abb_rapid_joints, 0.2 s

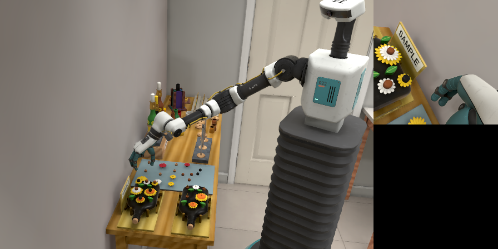R joints 4 51 70 39 -46 21, 419 -645 99, 0 0 -100, 86 -51 0, 62, tips 15 8 124, 24 85 126, 6 86 125, -10 40 66, -22 39 60. Torso joints 426. Base. Camera 1440 233 977, -75 -48 -45, -55 83 4
MoveAbsJ [4.3,51.3,70.3,39.1,-46.3,21.1], vmax, fine, tool0;
g_MoveTo 62.0;
Set_thumb [14.9,8.3,124.3];
Set_index [24.0,85.1,125.7];
Set_middle [6.4,85.6,125.2];
Set_ring [-9.6,40.3,65.7];
Set_little [-21.7,39.1,59.9];
Set_torso [425.7];
Set_base [0.0,0.0,0.0];

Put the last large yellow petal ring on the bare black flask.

MoveAbsJ [9.0,48.7,60.4,43.9,-41.8,8.1], vmax, fine, tool0;
g_MoveTo 61.9;
Set_thumb [15.0,8.4,124.3];
Set_index [24.0,85.3,125.7];
Set_middle [6.4,85.8,125.2];
Set_ring [-9.6,40.3,65.0];
Set_little [-21.5,39.1,60.0];
Set_base [-0.1,0.0,0.0];
